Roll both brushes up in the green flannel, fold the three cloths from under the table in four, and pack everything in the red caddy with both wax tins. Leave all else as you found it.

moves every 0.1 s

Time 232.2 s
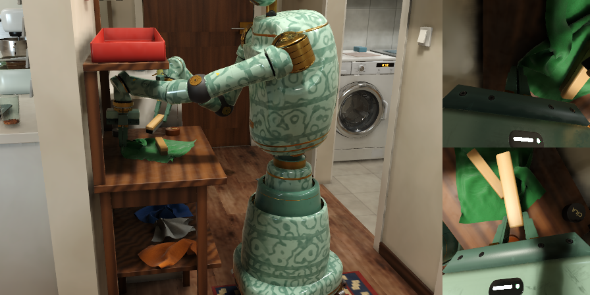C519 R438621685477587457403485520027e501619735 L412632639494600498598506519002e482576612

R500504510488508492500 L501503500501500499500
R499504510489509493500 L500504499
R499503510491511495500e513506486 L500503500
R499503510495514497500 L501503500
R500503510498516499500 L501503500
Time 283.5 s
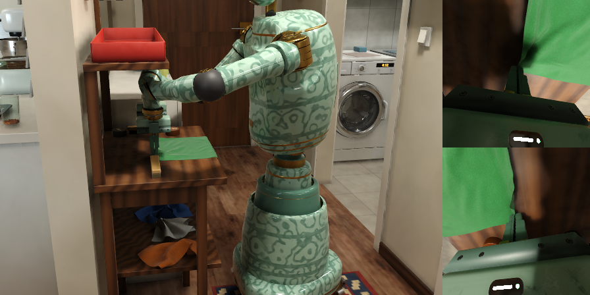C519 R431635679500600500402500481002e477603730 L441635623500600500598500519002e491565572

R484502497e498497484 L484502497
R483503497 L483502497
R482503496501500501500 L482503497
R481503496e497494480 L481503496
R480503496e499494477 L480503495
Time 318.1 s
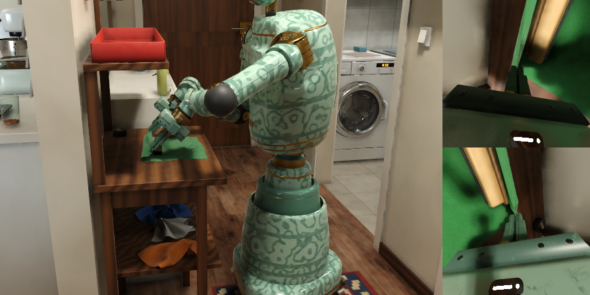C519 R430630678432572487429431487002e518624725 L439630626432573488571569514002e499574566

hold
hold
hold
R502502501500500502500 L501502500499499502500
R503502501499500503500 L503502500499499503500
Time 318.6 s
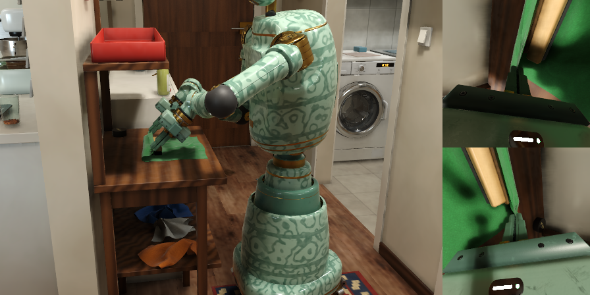C519 R430630678430570487431429487002e519624725 L440630626430570486569571513002e499575566

R504502501499500504500 L504502501499500503500
R504502501499500504500 L504502501499500503500
R504503501500500503500 L503503500499500503500
R504502501500500503500 L503503500499500504500
R504502501499500503500 L503503500499500504500
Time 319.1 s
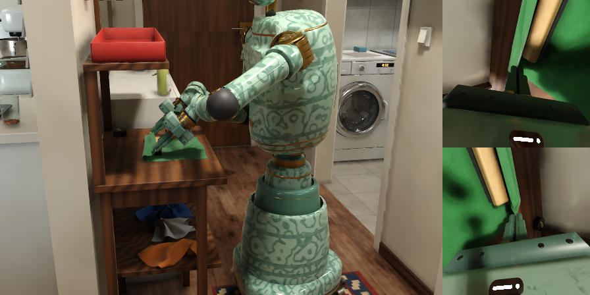C519 R432631678426566486435425487002e524625727 L442631627427566486565575512002e500578567

R504502501499500503500 L504502501
L502501501500500502500
L501501500
R500502500
hold
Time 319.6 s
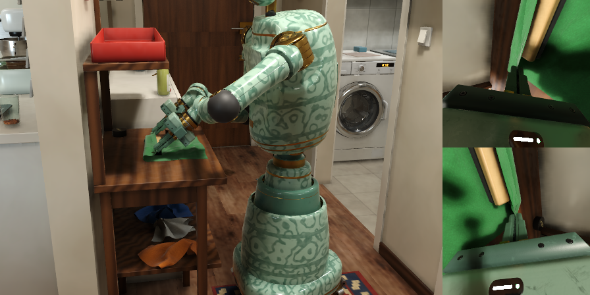C519 R433631678425564485437423488002e526625728 L443631627425564486563577512002e501579567

hold
R502501501 L502502500
R504502501 L504502501
R505503501501501500500 L505503501
R504503501 L505503501500499499500
R502502501
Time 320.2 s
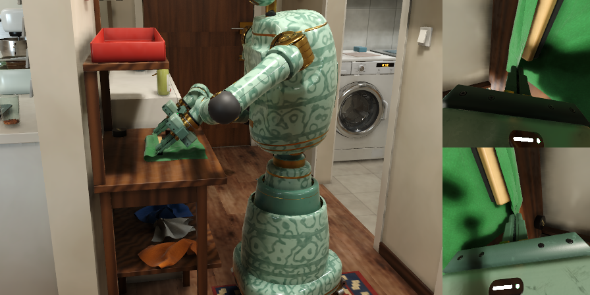C519 R434632679425564486437423488002e527626728 L444632627425564485563576512002e501580567

hold
hold
hold
R501501500500500500510 L500500500500500501510
hold
hold
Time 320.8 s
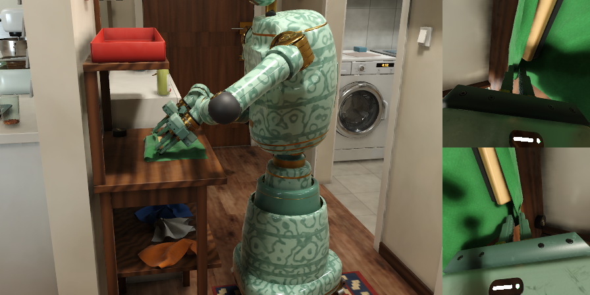C519 R435632679425564486437424488012e528626728 L444632627425564485563577513012e501580567

R500501500500500501508 L500500500500501500508
hold
R501500500499499500500 L501499500
R503498500 L503498501
R505495501500500499504e497500502 L505495501500500499504
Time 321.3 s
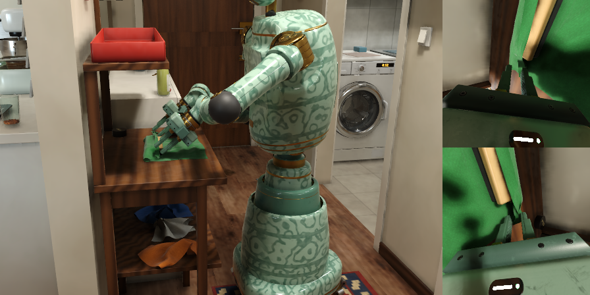C519 R435632679425564485437423488020e528626729 L445631627425564486563577512020e501580566

R508493502501500498500 L507493501
R509491502501500498500 L510492502500500498500
R511493503501499497500 L512493502500501497500
R513495503502498496503 L513495502499503495503e499492497
R514497503505495493500 L514497502498505491500
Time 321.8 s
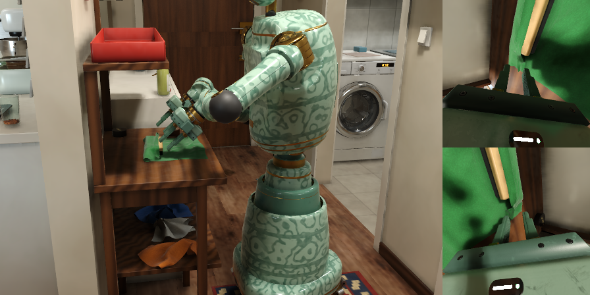C519 R440628680428568485434427486027e528626729 L450627628428568487567573511027e502578565

R515498503508492490500 L515498503496507488500
R516499504510491489500 L516499503496509486500
R517500504510490488503 L517499502496510486503
R518500504509490488500 L519500502495510485500
R519500505509490488500e468494512 L519500502495509485500
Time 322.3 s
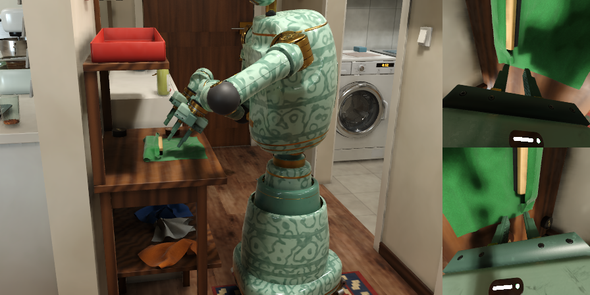C519 R449626682445582487425444464030e519624731 L458626629444583491583555494030e500572563

R518501505509490488500 L519501503496509486500
R517502505509490488500 L518501502496509486500
R516502503508489489500 L516502502497510487500
R515503503506489489500e462482524 L515502502499510489500
R515505504505489489500e465481526 L514504502500510490500
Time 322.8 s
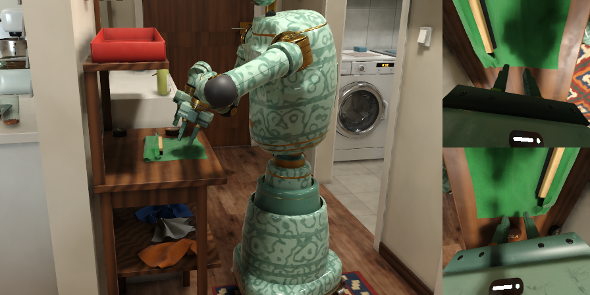C519 R456626684462592492424464446030e502619741 L467626630462592494591535477030e499567563

R515506505504490490500e470481523 L514505502500510490500
R514506505504490490500e476484518 L514506502499510490500
R512506504504490490500e482486513 L513506501499510490500
R512507503504491491500e487489509 L513507501500509490500
R511508503504491492500e490492506 L512507502500508491500
